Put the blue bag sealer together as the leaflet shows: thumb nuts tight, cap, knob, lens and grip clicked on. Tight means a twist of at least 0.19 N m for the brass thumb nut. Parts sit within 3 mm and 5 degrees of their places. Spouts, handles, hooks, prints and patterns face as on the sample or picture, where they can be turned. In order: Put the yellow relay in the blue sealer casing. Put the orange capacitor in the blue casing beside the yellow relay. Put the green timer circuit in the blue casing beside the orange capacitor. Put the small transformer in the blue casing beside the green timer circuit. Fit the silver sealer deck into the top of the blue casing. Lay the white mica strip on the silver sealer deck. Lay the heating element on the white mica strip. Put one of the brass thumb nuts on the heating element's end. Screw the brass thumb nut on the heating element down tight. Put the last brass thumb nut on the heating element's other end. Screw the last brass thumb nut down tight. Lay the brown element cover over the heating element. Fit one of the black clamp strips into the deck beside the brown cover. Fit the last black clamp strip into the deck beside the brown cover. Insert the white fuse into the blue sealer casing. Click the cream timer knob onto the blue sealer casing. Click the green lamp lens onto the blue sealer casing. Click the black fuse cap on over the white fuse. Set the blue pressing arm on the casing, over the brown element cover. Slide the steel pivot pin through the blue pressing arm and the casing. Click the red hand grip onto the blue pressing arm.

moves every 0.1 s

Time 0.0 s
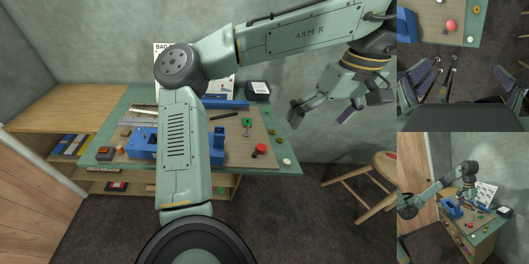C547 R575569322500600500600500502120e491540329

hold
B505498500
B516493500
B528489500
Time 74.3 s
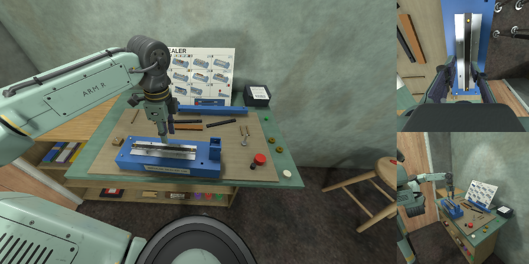C547 R476592337499600500486500401036e417543270

R560479513500502500500
R560482513500503499500
R562486513500503499500e531496554
R562494514500503499500
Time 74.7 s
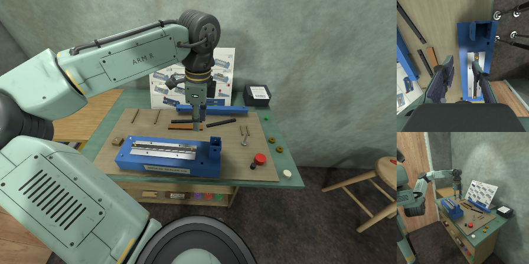C547 R503583342499600500482500402039e429539293

R562505515
R560514513501502500500e539511549
R559520512501503500500e540516546
R557525513500503499500e542510538
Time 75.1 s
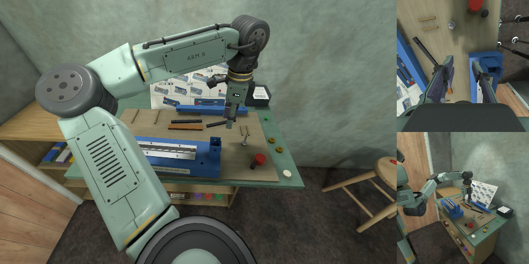C547 R529588347499600500478500402039e448542314

R557527514500503499500e543507532
R557527513501502499500e546508529
R556527513501502499500e548510526
R557527513501503499500e551513524
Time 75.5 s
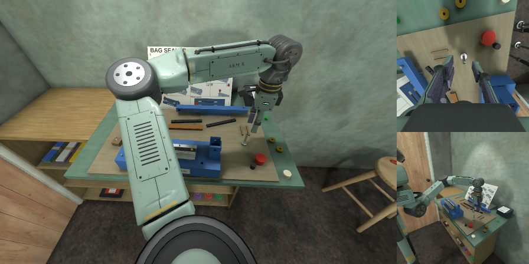C547 R555599352499600499475499403039e469545327

R555529513e550516521
R550531512501502499500e546516516
R541531510501502499500
R527529507
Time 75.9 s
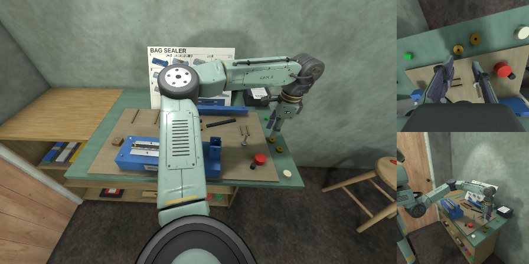C547 R577612357499600499471499404039e490552334

R513523505
R504517503
R501509501
hold
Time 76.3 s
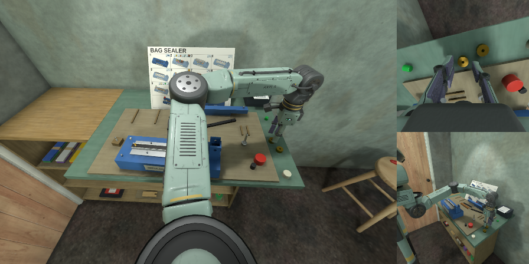C547 R581619358500600500471500404039e493557336

hold
hold
hold
R499505500
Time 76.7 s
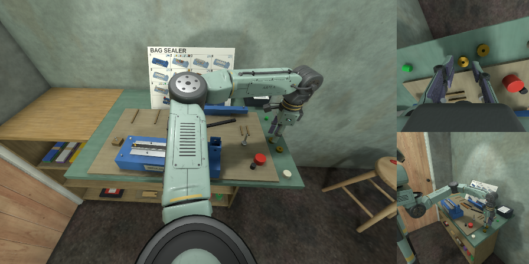C547 R580619358500600500471500404039e493557336

R499509500
R500511499
R500510500
R500508500e501500500
